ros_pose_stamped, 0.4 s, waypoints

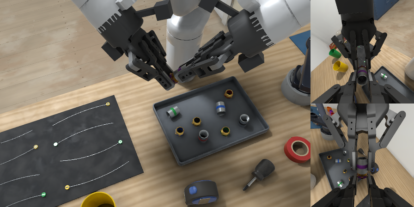R 254 -306 222, 11 74 -67, 92 17 34, 21. L 238 -261 244, 36 -65 -67, -91 -11 -39, 22. Camera 568 -180 664, -48 -22 -85, -40 92 -2
right_pose: {position: {x: 0.2540, y: -0.3056, z: 0.2219}, orientation: {x: -0.531, y: -0.742, z: -0.364, w: 0.186}}
right_gripper: {position: 0.0210}
left_pose: {position: {x: 0.2376, y: -0.2606, z: 0.2439}, orientation: {x: 0.630, y: -0.660, z: 0.396, w: 0.102}}
left_gripper: {position: 0.0216}

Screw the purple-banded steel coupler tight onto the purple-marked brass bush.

right_pose: {position: {x: 0.2538, y: -0.3056, z: 0.2216}, orientation: {x: -0.531, y: -0.742, z: -0.364, w: 0.187}}
right_gripper: {position: 0.0002}
left_pose: {position: {x: 0.2374, y: -0.2607, z: 0.2451}, orientation: {x: 0.317, y: -0.856, z: 0.404, w: -0.063}}
left_gripper: {position: 0.0000}
